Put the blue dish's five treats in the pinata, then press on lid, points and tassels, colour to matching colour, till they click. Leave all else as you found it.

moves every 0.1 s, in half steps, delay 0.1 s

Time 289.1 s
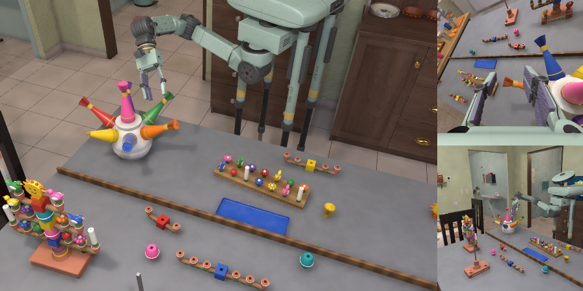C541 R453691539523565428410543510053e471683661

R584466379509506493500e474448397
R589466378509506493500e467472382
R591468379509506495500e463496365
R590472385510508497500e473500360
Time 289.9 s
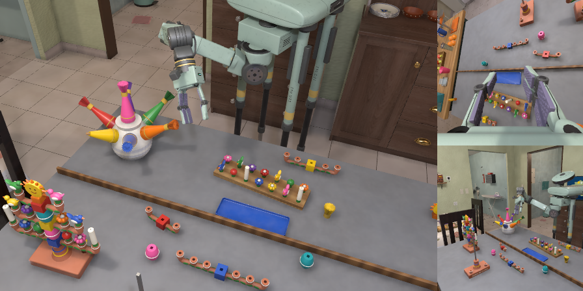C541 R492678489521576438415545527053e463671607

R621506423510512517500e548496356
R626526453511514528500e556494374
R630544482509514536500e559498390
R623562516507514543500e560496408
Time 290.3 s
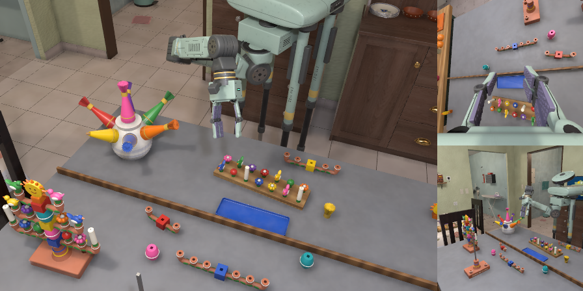C541 R517680473506583444413531538053e472670577

R613574540506514545500e563476432
R610582548503516542500e573462441
R611584546502518537500
R615586537498518532500
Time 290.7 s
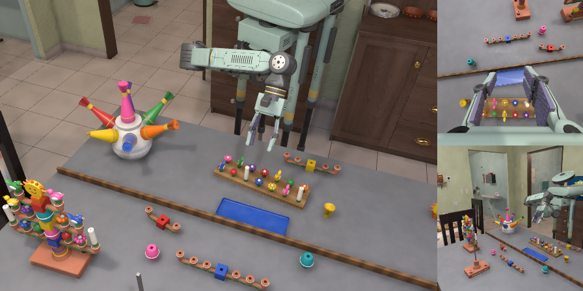C541 R542695479473581448412502548053e486666560

R617586525495518528500
R619584515492518520500
R621582505490520515500
R622582496487518512500
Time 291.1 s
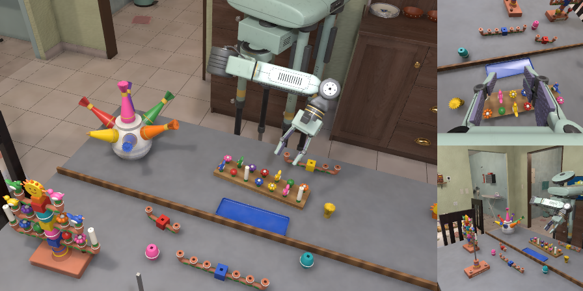C541 R567713485449571451421485560053e513662543

R626584492484518509500
R624582485481518505500
R625580478480516503500e662552482
R614578472478514500500e649550499
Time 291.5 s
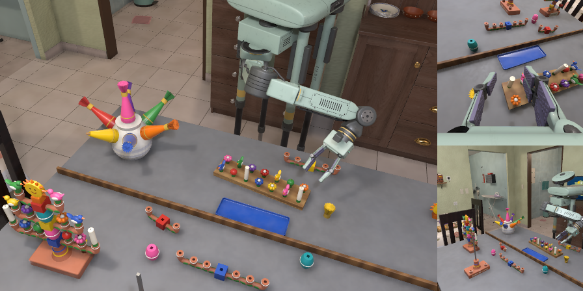C541 R593731483437561452433488573053e545674531

R598572470479512498500e626552509
R559560472486508497500e586540510
R528546472491504496500e545528507
R504526480e511514500
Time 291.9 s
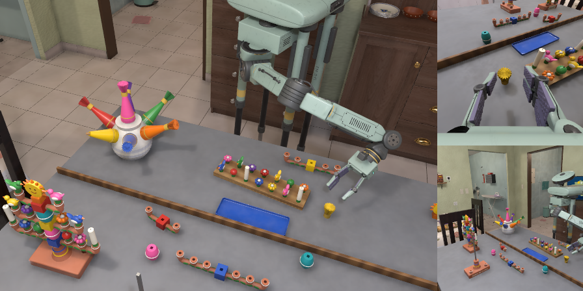C541 R613746477431553451441498581053e574684532

R498514488
hold
hold
hold
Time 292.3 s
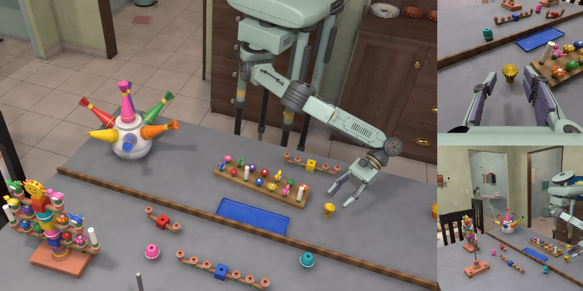C541 R614750475431553450441500581053e575686532

R488508493
R478516485
R468524477
R466526476
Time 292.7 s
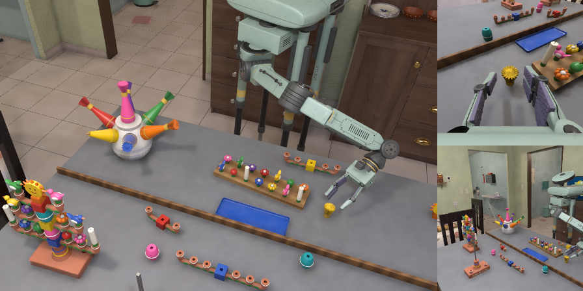C541 R611752473432553450441500581053e573687531

R473520481
R482514486
hold
R496502499
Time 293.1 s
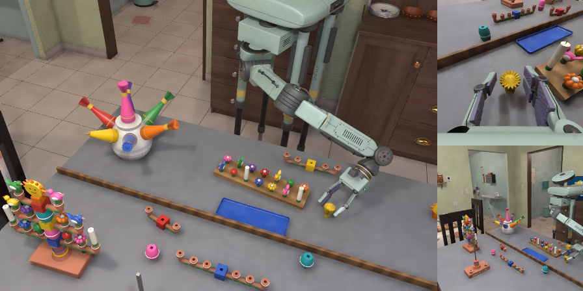C541 R605756469432553450441500581053e570688530

R500500500
R500500500500500500473
hold
hold
hold
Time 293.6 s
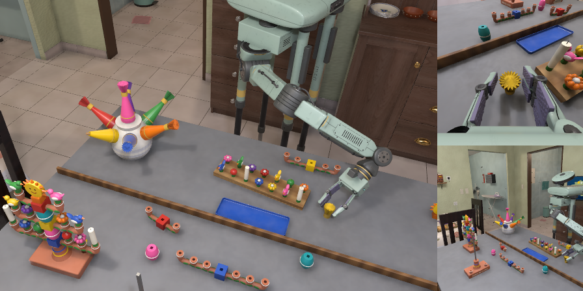C541 R605756469432553450441500581045e569689530

hold
hold
hold
hold
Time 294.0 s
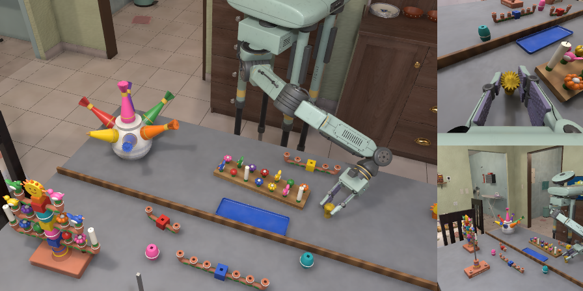C541 R605756469432553450441500581030e569688530

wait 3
R498480499
R496456500501500496500
R484428502508494490500
R468412505517488483500
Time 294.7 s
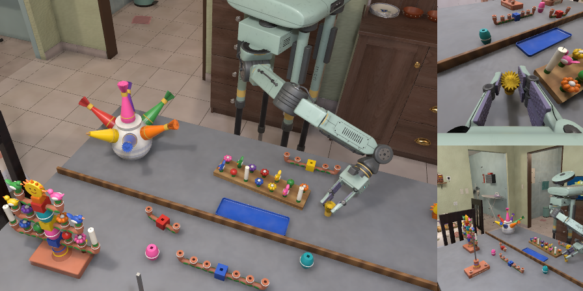C541 R605752469432554450441500580030e568685530

R438406510524484477500
R414416516526484474500e348430520
R398428520521484474500e327474520
R387434520518488477500e329494529
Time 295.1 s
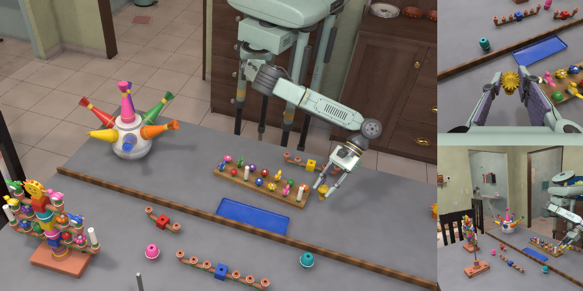C541 R593733471447570452432498573030e544669532

R380442519515492478500e341512538
R380446521513492479500e353512552
R376454524510494480500e365510563
R376456524508496484500e381508571
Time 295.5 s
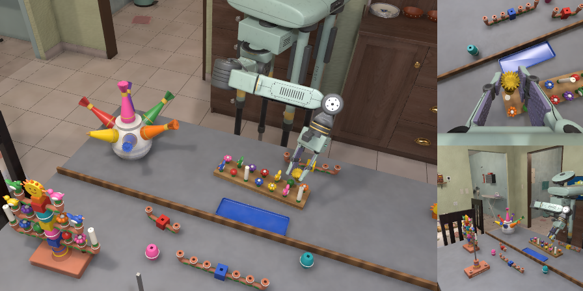C541 R569720475465583457426503567030e509670541

R379460523510496485500e395510577
R377460522508496484500e404514580
R389464521508498486500
R406472519507498488500
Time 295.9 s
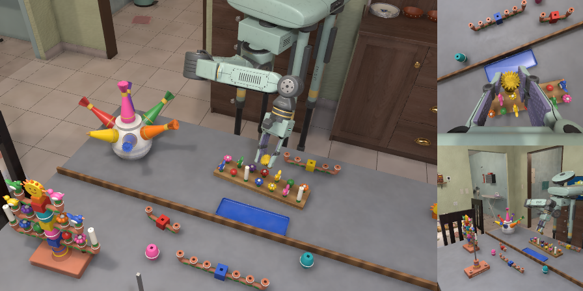C541 R542711481477589461424509565030e485672557

R433480512506500491500
R457488507502500494500
R480494503
hold
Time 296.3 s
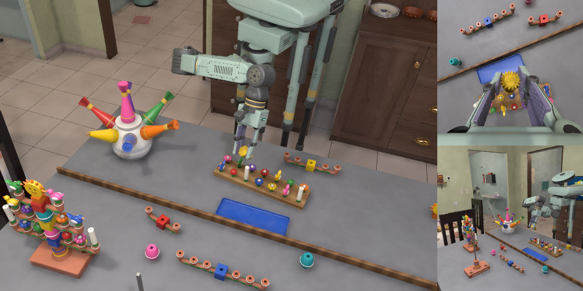C541 R527706484484592464424512564030e475675567

hold
hold
B500499500
B501496500
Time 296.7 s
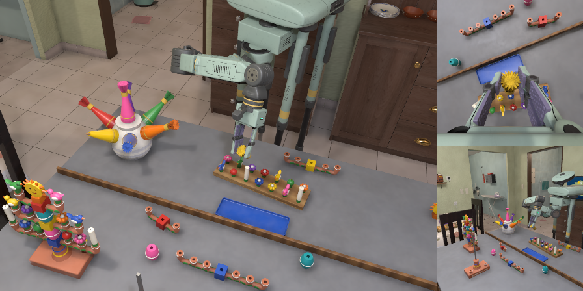C541 R526706484484592464424512564030e475675568

B503491500
B505485500
B507480500
B508477500
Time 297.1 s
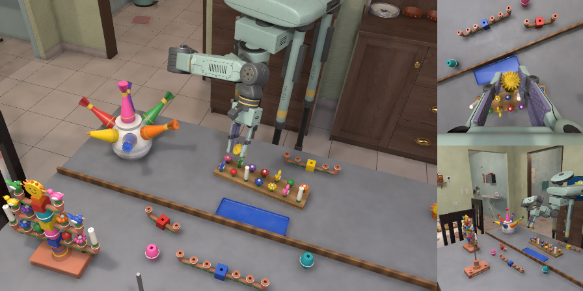C541 R522706486484592464424512564030e472675569

B510473500
B511469500
B512465500
B512463500
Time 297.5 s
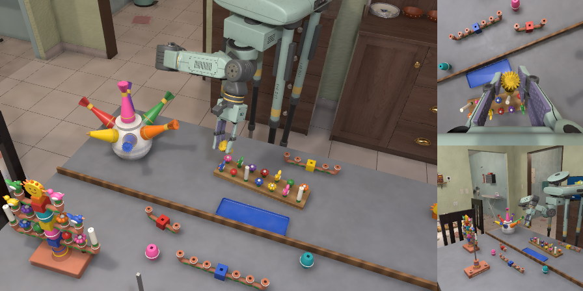C541 R509706490484592464424512564030e460675573

B514460500
B515458500
B515458500
B515456500
